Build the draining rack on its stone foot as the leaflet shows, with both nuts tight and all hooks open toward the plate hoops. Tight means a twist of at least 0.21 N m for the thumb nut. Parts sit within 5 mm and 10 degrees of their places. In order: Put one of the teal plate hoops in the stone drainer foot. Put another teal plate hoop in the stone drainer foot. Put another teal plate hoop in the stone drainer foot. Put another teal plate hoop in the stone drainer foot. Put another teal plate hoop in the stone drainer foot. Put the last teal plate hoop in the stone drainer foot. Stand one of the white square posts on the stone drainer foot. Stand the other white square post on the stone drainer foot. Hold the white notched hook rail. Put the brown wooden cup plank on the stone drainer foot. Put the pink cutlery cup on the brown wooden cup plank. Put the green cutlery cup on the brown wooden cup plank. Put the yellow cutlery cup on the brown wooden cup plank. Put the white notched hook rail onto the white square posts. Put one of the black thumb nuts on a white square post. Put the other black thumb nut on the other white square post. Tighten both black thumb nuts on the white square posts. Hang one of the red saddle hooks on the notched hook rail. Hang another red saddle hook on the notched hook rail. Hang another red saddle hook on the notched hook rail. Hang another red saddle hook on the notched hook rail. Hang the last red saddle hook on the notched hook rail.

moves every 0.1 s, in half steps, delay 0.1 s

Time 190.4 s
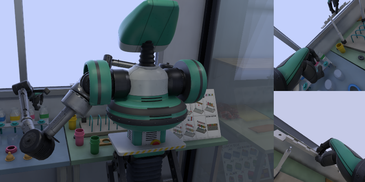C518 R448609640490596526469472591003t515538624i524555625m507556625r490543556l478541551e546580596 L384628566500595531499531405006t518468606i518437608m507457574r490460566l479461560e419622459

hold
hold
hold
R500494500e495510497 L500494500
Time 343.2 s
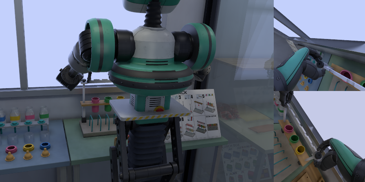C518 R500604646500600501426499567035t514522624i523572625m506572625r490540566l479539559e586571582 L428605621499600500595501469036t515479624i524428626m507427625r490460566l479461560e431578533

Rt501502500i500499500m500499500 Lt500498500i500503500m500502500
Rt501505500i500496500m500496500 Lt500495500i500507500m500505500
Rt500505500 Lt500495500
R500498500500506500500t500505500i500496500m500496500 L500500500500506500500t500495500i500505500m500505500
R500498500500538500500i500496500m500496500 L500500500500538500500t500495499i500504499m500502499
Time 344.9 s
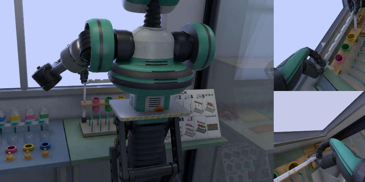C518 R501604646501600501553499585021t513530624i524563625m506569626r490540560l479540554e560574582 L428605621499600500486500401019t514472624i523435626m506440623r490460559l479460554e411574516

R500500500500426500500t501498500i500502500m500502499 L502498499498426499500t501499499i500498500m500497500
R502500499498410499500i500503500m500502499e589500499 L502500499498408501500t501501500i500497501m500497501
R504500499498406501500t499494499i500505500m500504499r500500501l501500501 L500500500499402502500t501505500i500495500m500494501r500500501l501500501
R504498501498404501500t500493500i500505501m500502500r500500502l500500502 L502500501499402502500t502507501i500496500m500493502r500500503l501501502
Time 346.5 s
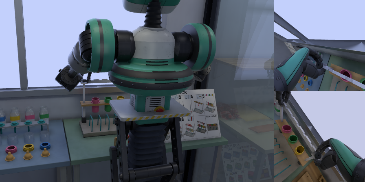C518 R501604646500600501439500580023t515528624i524566625m507566625r490540566l479539559e585572581 L429604622499600500587500451021t516471624i523436625m506433624r490459564l479461558e425579528

R499498498502594499500t501511497i499493498m500495498r500500497l501500497 L493500496502594501500i499505498r500500497l501499497
R498498499502594499500r500500497l501500498e434508507 L497498497502594501500t498486496i499507498m500509497r500500497
R499498502501596498500t502512497i499491498m500494498r500500497l500500498 L498498499501594498500r500500497l500500498
R499498502501596498500t502513496m500493498r500500497l500500498 L498498501501594498500m500508498r500500497l500500498
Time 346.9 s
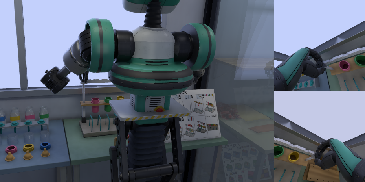C518 R501604646500600501495499600021t514529624i524565625m506565625r491540562l479539556e576575581 L428605621499600500544500410020t517470624i523436624m506434624r490459561l479460555e417578520

R498498499501588498500t502512497i498492498m500494498r500500497l500500498 L496498501502588499500
R499498498501556498500t502511497i498494498m500495498l500501498 L496498499502556499500t497488497i500506499m500506498r500499498l500499498
R501498498501524498500t502508498i499496499m500497499l500500499 L496498499502522499500t498491497i500503499m500505498
R502498499t501503500i500498500m500499500r500500501 L501500498500504500500t500497499i500501499m500502499r499500500l500500501
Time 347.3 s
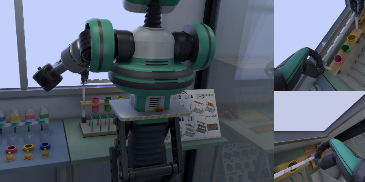C518 R500604646500600501551499586021t514529624i524565625m507565625r491540558l479540553e560574582 L428605621499600500487500401020t516470624i523437624m506434625r491459558l479460553e412574516

R502498499500492500500t500499500i501500500m500501500l500500501 L501500498500492500500t501500500i500499500m500499500r500501501
R502498501500460500500t500499500i500501500m500501500l500500501e543502503 L500500500500460500500t500501500i499499500m500499500
R500500500500426500500t500499500i500502500m500502500 L498500499498426499500t500501500i499498500m500498500
R502500499498408499500t500498500i500502500m500503500 L502500499498408499500t500502500i500497500m500498500
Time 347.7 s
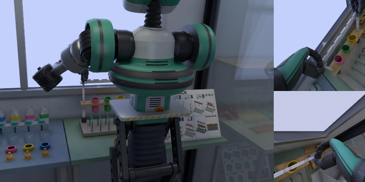C518 R500603647500600501536498593024t515527624i525566626m507566625r491540559l479540554e567575582 L428605621500600500504500400024t516472624i523435624m506432625r491460559l478460554e413576516

R502500499498404499500t500495500i500505500m500505500r500500501l500500501 L502500499499404502500t500505500i500495500m500496500r500500501l500501501
R502500501500404500500r500500503l500499503e576488496 L502500501499404502500t499506500i501495501m500497500r500500502l500500502e544508543
R500500500499406502500m500503500r500501503l500499504 L500500500498404501500l500500503
R500500500498406501500i499502500r499501503l501500504 L500500500498404501500r499499504l500500503
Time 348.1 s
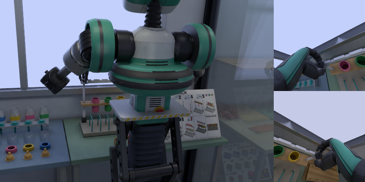C518 R501604646501600501476499597033t514523624i525571626m507571625r491539561l478539555e579574582 L428605621500600500560500420032t516476624i523430625m506428625r491460560l478460554e419579522

R500500500498410501500i499501500r499501503l501500502 L500502500498410501500i500499500r499500504
R499498502499442502500r500500502l500500502 L500500500498442501500r500499503l500500502
Rt501503500i500496500m500498500r500500502l500500501 Lt499498500i500503500m500502500r500500503l501501502
R499498498t501505500i500494500m500495500 L499498498499496502500t499496500i500505500m500504500
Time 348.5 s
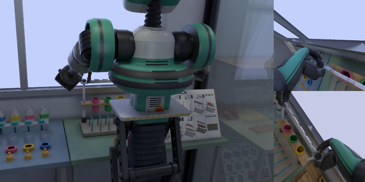C518 R501604647501600501427500568035t514522624i524572626m507572625r490540564l479539559e586570582 L428605622500600500594500467035t516478624i523428625m506428625r490459564l478460558e430578532

Ri500494500 Lt500496500m500504500
Rt500504500i500496500m500495500 Lt500496500i500504500m500505500
R502500501499506502500t500502500m500499500 L502500501500506500500t500497500m500504500
R502500501500538500500t500507499i500496499m500497499r500500499l500500498 L501500502500538500500t500496499m500502499
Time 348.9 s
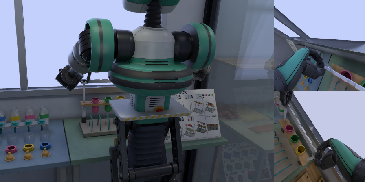C518 R500603646501600501426500567025t515527624i524566626m507567625r490540566l479539560e586570582 L428605621500600500595501469027t515475624i523433625m506432625r490459566l479461559e431578533

R500500500500572500500t501508498i499496499r500500497 L500500500500574500500t501490498i499504499m500504498r500500497l500499498e445504452
R497500497502590501500t502510497i499494498m499495498l501500497 L497498497502592501500t501486496i499507498m500506497l501500497
R497500497502596499500t502511497m499494498r500500497 L499498498502594499500t500486496i499508497m500508497r500500497l501500497
R497498497502596499500i500495499m499493498r500500497l501501497 L502496501502594499500i499509497r500500497l501500498
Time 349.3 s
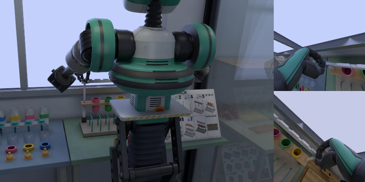C518 R501604647500600501461499592021t514529624i523563625m506566625r490540563l479539557e583573581 L428605621499600499572500431022t516470624i523434626m506433625r490459564l479461558e422578524

R496498499502594501500t503511497e421502508 L506496502502596499500t499488497i499512497m500507498l501500498
R498498499500594500500t504510498r500500497l500501498 L510496503502596499500t500488497i498514497r500500497l500500498
R499498498500588500500t505509498i499499500m500493498l500500498 L512494503503590497500t501491497m501501500l500500498
R501498498501558498500t503506499m500494498r500501497l500500498 L508496502502558499500t503493498i499510497r500499497l500500498
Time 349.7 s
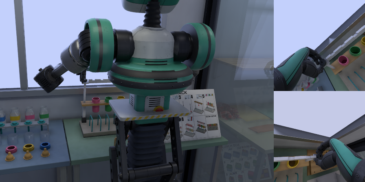C518 R500604647500600501537499593019t514530624i524560625m506567626r490540559l479540554e563574582 L427605621498600500504500400015t513467623i523434626m506442622r490460560l479461554e412574516

R499498498501524498500t502502500i500501500m500497499 L506496502501524498500t502494499i500507499r500500498
Rt501501500i501500500m500499500r500500501l500500501 L504498499501504498500t499496499i500502499r500500501l500500501
R501500498500494500500t501500500m500500499 L504498499501492498500t499497499i500499500
R500500500500460500500t501499500i500501500m500501500 L502498499500460500500t499498499i500498500m499499500
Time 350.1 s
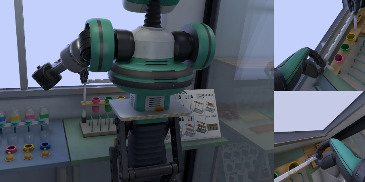C518 R501604646500600501553499585020t513530624i524562625m506568626r490541558l479540553e560573582 L428605621499600500486500401018t514471624i523435626m506441623r490460558l479461553e411574516

R500500500500426500500t501498500m500501500 L500500500500426500500t501500500i500498500m499498500
R502500499498410499500t500497500i500502500m500502500e587500501 L502500501500408500500t501501500i500497500m500497500
R504500499498406499500t500494500i500507500m500505500r500500501l500500501 L504498501498402499500t502505500i500495500m500493501r500500501l501500501
R504500501500406500500i500508500r500500503l500500502 L502500501498402501500t502507501m501491502r500500502l500500502
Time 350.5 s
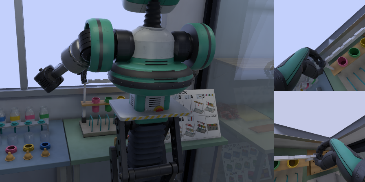C518 R500604646501600501502499600025t514527624i524563625m506571626r490540559l478540554e576574582 L428605621500600500537500407022t512471624i523431626m506438623r490460560l479461554e417578519

R501498502499406502500t501496500i500507500m500501499r500500504 L498500499498402501500t502507501m500492502r500499503l501501502
R500500500498404501500r500500504l500500502 L496500499499402502500t501504500m501494501r500499503l500501502e559496559
R500498500498410501500m501499500 L498502499497408503500m500495501r500500502l500500502
R499496502499444502500r500500502l500500502 L499502498497440503500r500500502l500500502
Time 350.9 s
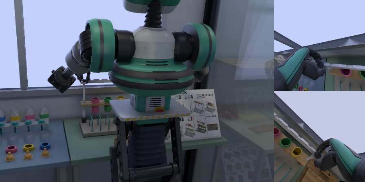C518 R501604646502600501438500578035t515522624i524571625m506573625r490540564l478540556e586570582 L428604621500600501588500452035t514478624i523428626m506430624r490459563l479462557e428578531

R499498502501480502500r500500502 Lm500496501
Rl500500502 L497502497m500497502r500500502l500500501
Lr500501501l500499501
Rl501499501
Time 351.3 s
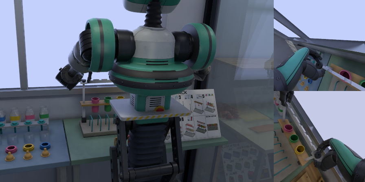C518 R501604646501600502426499567035t515522624i524572625m507573625r490540566l478540558e587570582 L429604622500600500595500468036t514478624i523428626m506427625r490459565l479462559e430577533

Rl501499501
Rt500503501i500496501m500495500 Lt501497500i501506499m500504500
Rt500504501 L498504499500498500500i501507499m500505500
R500500500t500504500i500495500m500494500 L496504499t500496501i500506500m500505500
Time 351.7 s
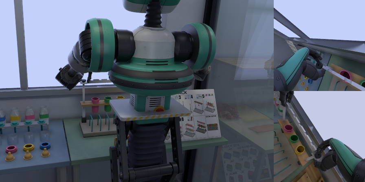C518 R501604646500600502426499567032t515523624i524570626m507570626r490540566l479539560e587570582 L428604622499600500595501467032t515477624i524431625m506430625r490460566l478461559e430577533

Rm500499499 Lt500500501m500504500
R500500500500514500500t501507498i499495498m500497498r500500499l500500499 L497502497500512500500t501492498i499503499m500504499
R500500500500550500500i499495499m500498499r500500497l500500498 L499502498500546500500t502478494i499509497m500508497r500500497l500500497
R498500499500580500500t501507498m500497499 L496502499500578500500t503472490i498512495m499511495l501500497
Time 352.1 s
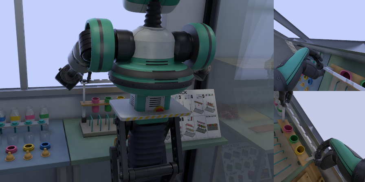C518 R501604646500600501432499573023t515528624i524565625m507566624r490540566l479539559e586571582 L428604622499600500592501460023t515474624i523436625m506435624r490460566l478461559e427578530

R499498498500592500500i499496500m499497500r500500497l500501498 L494500498502590501500t501481494i499508497m500507497r500500497e435498441
R499498498500594500500t501507498i499495498m499496499l500501498 L494498498502594499500t500483494i499510497m500510497r500500497l501499498
R498498499502594499500t501509498i499494498r500501498l500501498e431506508 L497498497502594499500t498484495i499510498l501500498
R499498502502594499500t501510498m500495499r499501498l500501498 L498498499502594499500t498485495i499509498m500509497r500500497l500500498
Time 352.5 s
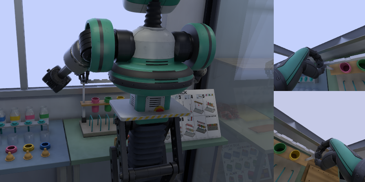C518 R501604646500600501483499599022t515529623i524565625m506566625r491540562l479540557e579574581 L428605621499600499555500416019t518470623i523437624m506435624r491460562l479460556e418577521

R500498500501594498500t501512498i499494499r499501498l500501498 L498498499500594500500t497486496i499507498m500507498r500500497l500500498
R499498498501582498500t501513497i499493498m500495498r500501498l500500498 L498498501502580499500t497489497i499505498m500505498l500500498
R498498499501546498500t502515496i499492498m500493497r500501498l500500498 L498498499502546499500t496491498i499506498m500504499r499499498l500499498
R500498500501516498500t502509498i499495499m500495499r500500499l500500499 Lt497494499i500505499m500502500r500499499l500500499
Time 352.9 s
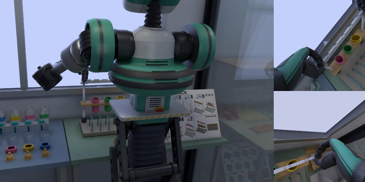C518 R500604646500600501551499586021t514529624i524564625m506565625r490542560l478541554e560574582 L428605622499600500489500401022t518472624i523434625m507436624r491460558l479460553e411573516

Rt501501500i500499500m500499500r500499501l500500501 L501500498t500498500i501502500m500501500r500500501l500500501
R502500499500484500500t500499500i500501500m500501500 L501500498498484499500t501500500i500501500m500499500
R500500500498448499500t500498500i500502500m500502500 L498500499498450499500t501501499i500500499m500499499
R500500500498420499500t500498500i500502500m500503500e581502501 L500500500500420500500t500501499i500498499m500498499
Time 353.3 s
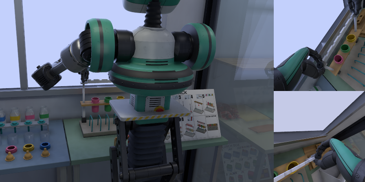C518 R500604646500600501545499589023t515527624i524566625m506566625r490541560l478541554e564574582 L428605621499600500495500400024t518473624i524434626m507434625r491460559l479460554e412574516

R502500501500408500500t500498500i500503500m500503500 L502500501500406500500t500502500i500497500m500498500
R502500499499404502500t500495500i500505500m500504500r500500502l500500502 L502500501500404500500t499504500i500494500m500495500r500500502l500500502
R502500499498404501500m500504500 L502498501499404502500t498504501m500495501r500500504l500501504
R500498500498404501500i500503500r500500502 L502498501498404501500r500500504
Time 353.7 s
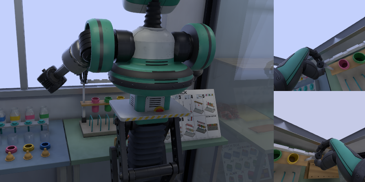C518 R501604646501600501480499598032t514524624i524570625m506570625r490541561l478540556e581573582 L428605621500600500558500418031t517476624i524430625m507430624r491460560l478460555e420578522

R500498500499404502500r500500502l500500502 L502500501498406501500r499499503
R499498502499420502500r500500502 L500500500498420501500t499501500r500500502l500500502
R499498502499456502500r500500502 L500500500499454502500r500500502
R498498499499484502500t501505500i500495500m500496500r500499503l501499502 L500500500499484502500t499494500i500503500r500500502l501500502
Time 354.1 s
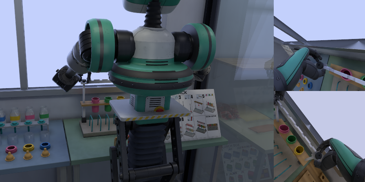C518 R501604646501600501427500569035t514522624i524572625m506572625r490541564l478540558e586570582 L428605621500600500594500466035t515478624i524428625m507428625r490460564l478461558e430578532

R499498498499498502500m500495500 Lt500495500
Ri500495500m500495500r500500501 Lt500495500i500504500
Rt500501500i500499500m500498500 Lt500496500i500504500
R502500501500514500500t500506499i499496499m500498499r500500499 L502500501500516500500e484496491
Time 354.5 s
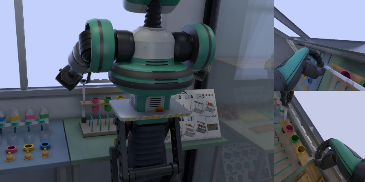C518 R500604646500600501426500567026t515526624i524567626m506567625r490540566l479539559e587570582 L428605621499600500595501469029t515474625i524432625m507428625r490460566l479461560e430578533

R502500501500550500500t501514496i499492498m500494498r500500497l500500498 L499500502500550500500t500496499i500501500m500502500
R498500499502580501500t502521494i499488497m500491497l501500497 L498498499500580500500t501484495i499506498m499508498r500500498l500500498
R496498499502592499500t502518494m500491497r500500497e460512504 L497498497502592501500t502475491i498510497m499513496r500500497l500500497
R497498497502594499500t503517495r500500497l501501498 L499498498502596499500t502479493i498511497r500500497l501500497
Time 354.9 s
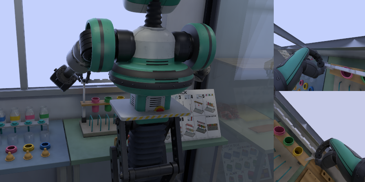C518 R501604647500600501451499587020t514530623i524564625m506566625r490540564l479539558e585572581 L428605622499600499580500440025t516470624i524433625m506428625r490460566l479461559e424578527

R496498499502596501500t505515496i498493498m500492497r500500497l500500498 L502496501502596499500t500481493i498513496r500500497l501500497
R496496499502596501500t505513497i499495499m500494498r500500497l500500498 L506496502502596499500i498515496r500500497
R496498499500594500500t507511497i499496499m500494498r500500497l500500498 L510496503501596496500t496483494i498518495m503509497r500500497l500500498
R493498496500580500500t507508498i499496499m500495498l500501498 L512494503501582496500t499487496i498516496m502504499r500500497l500500498
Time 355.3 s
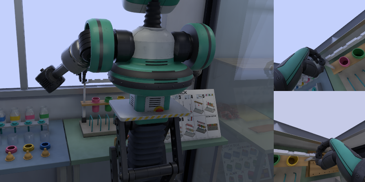C518 R501604647500600501526499596020t511530623i524564625m506567625r490540560l479540555e567574582 L426605621498600499516499401013t516463622i524432625m504438623r490460561l479461555e412575516

R493498496500546500500t507506499i499496499m499495499r500501498l500501498 L515494504503548497500t499489497i499512497m502499500l500500498
Rt503503499i500497499m500496499l500500499 L516496502503518497500t500492498i500506499m500497501
Rt499500500i500499500m500498500r500500501l500499501 Lt503495498i500500499m499500500r500500501l500500501
R499500498500484500500t498499500i500501500m500499500e514496504 L508498500501486498500t504497499i500498500m499500500
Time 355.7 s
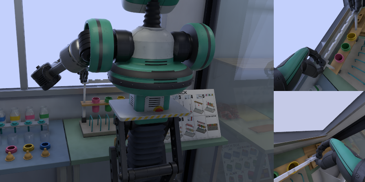C518 R501604647500600501553499585021t513530623i524564625m506569625r490541558l478540553e560574582 L427605621499600500486500401017t511468624i524433626m505438623r490460559l479461553e411573516

R496500499500450500500t499498500i500502500m500501500 L504498501501448498500t505497499i500498500m499499500
R498500499498420499500t499498500i500502500m500501500 L502500501500418500500t504498499i500498500m499498500
R502500499498406499500t499497500i500503500m500502499 L504500501500406500500t503500499i500497500m499497500
R502500499500404500500t500494500i500506499m501505499r500500502l501500502e583492498 L504500501500404500500t504507500i500495500m500494501r500500502l500500502e538514537
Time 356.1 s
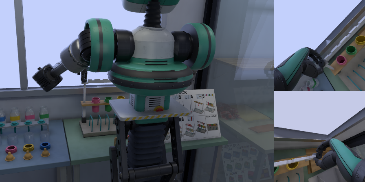C518 R500604646501600501523499597025t512528623i524567626m506570626r490540559l478540554e569574582 L427605621500600500518500402019t513468623i524430625m504438623r491460560l479461554e413575516

R504500501499406502500t502494501i500505500m500504500r500500504l500500502 L502500501498402501500t503510501m501493502
R501500502498406501500m500502500r500500504 L499500502498402501500t502511501i500499500m502494502r500500502l501501502
R499498502498406501500t502498500m500499500r499501503l500500502 L500502500498402501500t500505501i500502500m501495502r500500502l500500502
R499498502499420502500t502499500r500500502 L499502498498416501500t499501501i500502500m502496502r500500502l500500502
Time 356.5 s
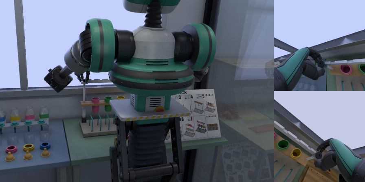C518 R501604646502600501447500585036t513522624i524573626m506574625r490540563l478540556e586571582 L428605622500600500581500442035t516479624i524426625m505431624r491460562l479461557e426578529

R501498502499456502500r500500502l500500502 L499502498498452501500m502496501r500500502l500500502
Rt501504500i500495500m500497500r500500502l501499503 L499504498499482502500t499495500i500504500m501502501r499500503
Ri500494500m500496500 Lt500494500i500505500m500504501l500500501
Rt500504500i500494500m500496500 L497504497i500505500r500500501
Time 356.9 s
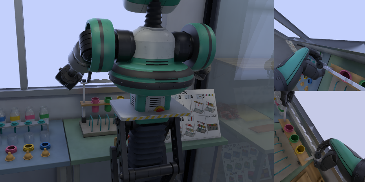C518 R501604646501600501426500567035t515522624i524571626m506572625r490540565l478539558e587569582 L428604622500600501595501468033t515477625i524429625m507429625r490460565l479461559e430577533

Rt500503500m500496500 Li500501500m499500500
R499500502500514500500t500503500m500496500 L500504500498512499500t501484496i499506498m499506498r500499498l501499499
R499500502500550500500t500501500i500498499m499500500 L498504499500548500500t502473490i499512496m499511495r500500497l501499497
R500500500500580500500t500507498i499494498m500498499r500500498l500501498 L496502499500578500500t502475491m500511496r500500497e440502447
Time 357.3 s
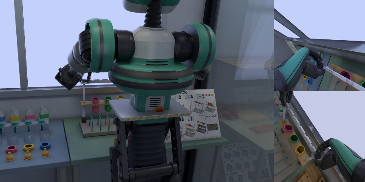C518 R501604647501600501432500573025t515527624i524566626m506566625r490541566l479539560e586570582 L429604622499600500592501460021t516471624i523435625m506433624r490460565l479461559e427578530

R497498497502592501500t501514496i499491498m500495498r500500497l500500497 L495500497500590500500t500483495i499508498m500509498r500500497l501500497
R497498497502596499500t502517494i498490497m500493497r500500497l501500497 L497500497502594499500i498509498m500509498r500500497
R498498499502596499500t503517495i498488497m500493498r500500497l501500497 L499500498502594499500t499485495i498508498m500508498r500500497l500500498
R498496499502596499500t504515496r500500497e419502509 L498500499501594498500t499487496i499506498m500506498r500500497l500500498
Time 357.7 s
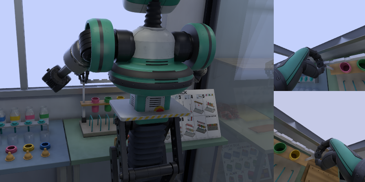C518 R501604646500600501492499600020t513530623i524565625m506565624r490540563l479539557e575574582 L428605621499600500547500412019t517470624i523436625m506435624r490460561l479460555e415577519

R498496499502594499500m500495498r500500497l500500498 L500500500501594498500t498489497i500505499m500505499l500500498
R498498499501580498500t505513497i498491498m500496499r500500497l500500498 L498498501502580499500t498491497i500504499r500499497l500499498
R498496499501546498500t504511498i499492498m500497499l500500498 L498498499502546499500m501504499l500499498
R500496500501518498500t502507499i499495499m500498500 Lt499494499i500504499m500502499r500500499l500500499
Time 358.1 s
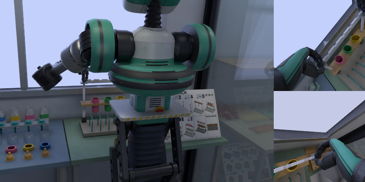C518 R500604646500600501550499587020t514529624i524565626m506564624r490540560l479539554e561573582 L428605622499600500489500401022t517471624i524433625m506435625r490459558l479460552e411573516

R502498501500504500500t500501500i500499500m500499500r500500501l500500501 L501500498t500498500i500501500m500500499r500501501l500501501
R501498498500484500500t499500500i500501500m500500499 L500500500500484500500t499500500i499500500m500499500
R500498500500448500500t500499499m500501499 L500500500498448499500t500501500i499499500m500498500r500500501
R500500500498420499500t500498499i500502499m500502499e579502498 L501500498498420499500t500502500i500498500m500498500
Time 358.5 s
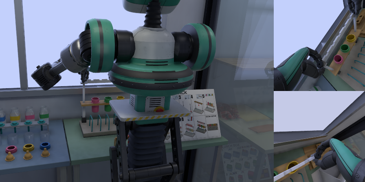C518 R500604646500600501549499587023t514528624i524566626m506565625r490540560l479539554e561573582 L428605621499600500490500400023t517472624i524433626m506433625r490460558l478460553e411574516

R502500501498408499500t500498499i500502499m500503500 L501500498499408502500t500502500i500497500m500498500
R502500499500404500500t500495500i500506500m500505501r500500502l500500502 L502500501499404502500t500505500i500496500m500496500r500500502l501500502
R502500499499404502500t501496501i499505500m500505501r500500503l500500503 L504500501500404500500t499505500i500497500r500501503l500500503
R502500501498406501500t501497501r500501503 L501500502498404501500r499499504l500500503e555502556
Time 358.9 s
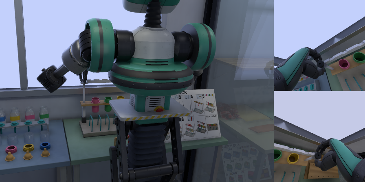C518 R500604646501600501480499598031t514524623i524570625m506569624r490540561l479539555e581573582 L428605621500600500558500418031t516476624i523429625m506430625r491460560l479460554e419578522

R499500502498406501500r500500502 L500500500498404501500t499502500r499499504l500500503
R499498502499420502500r500500502l500500502 L500498500498418501500m500499501r500499503l500500503
R502498501501454502500 L502500499498454501500r500500502
R500498500r500500502 Lr500500502
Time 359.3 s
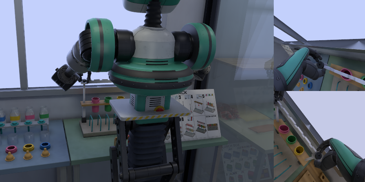C518 R500604646501600501430500572035t514522624i523572625m506572625r491540564l478539558e586570582 L428605621500600500593500463035t515478624i523428625m506428625r490460564l478461558e428577531

Rt501500500l501500501 Ll501500501
hold
hold
R502500501500516500500 L499500502502530501500m500501500
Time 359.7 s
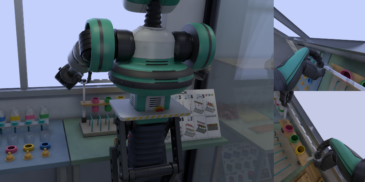C518 R500604646501600502426499567035t515522624i523572625m506572625r491540566l479539559e587569582 L428605621500600500595500469036t515479624i523428625m506427626r490460566l479461559e430577533

R502500501500528500500 L499500502502560501500
R499500498500522500500 L499498498500574500500
R497498497500508500500t500502500i500498500m500498500 L499496498500572500500e448496455
Rt500508500i500492500m500493500e503494503 L498498499502546499500m501500500
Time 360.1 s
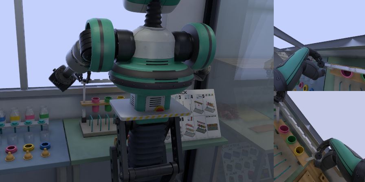C518 R501604647500600501435499576035t515522624i523572625m506572625r491540566l479539559e586570582 L428605621499600500579500438035t515479624i523428625m506428626r490460566l479461559e423578526

Rt500506500i500494500m500495500 Lt500497500i500503500m501503500
Rt501509498i500496499m500497499r500500499l500500499 L502498501500504500500t500492500i500509500m500509500
R502502501500502500500t502521493i499491497m499491496r500500497l500500498 Lt500497500i500503500m500502500
Rt503532487i498484495m499485494l500500497 Lt500490498i500505499m500505498r500500499l500500499
